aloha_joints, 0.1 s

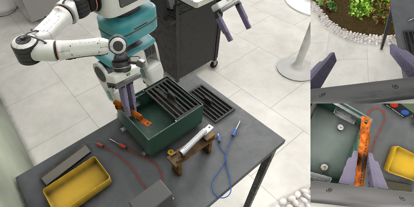R joints 88 68 -93 124 -116 87 47, 449 -341 947, 32 -22 -92, 13 -95 27, 21. L joints 17 57 -11 135 -137 86 41, 482 303 991, 67 -2 -74, -3 -100 0, 128. Torso joints 386. Base. Camera 1049 -707 1718, -53 43 -73, 69 72 -7
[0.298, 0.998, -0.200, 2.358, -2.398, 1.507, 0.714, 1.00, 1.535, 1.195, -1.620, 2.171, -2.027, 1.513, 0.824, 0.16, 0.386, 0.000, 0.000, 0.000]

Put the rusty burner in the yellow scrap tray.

[0.298, 0.998, -0.201, 2.358, -2.399, 1.509, 0.715, 1.00, 1.498, 1.344, -1.631, 2.138, -2.041, 1.354, 0.524, 0.00, 0.386, 0.000, 0.000, 0.000]
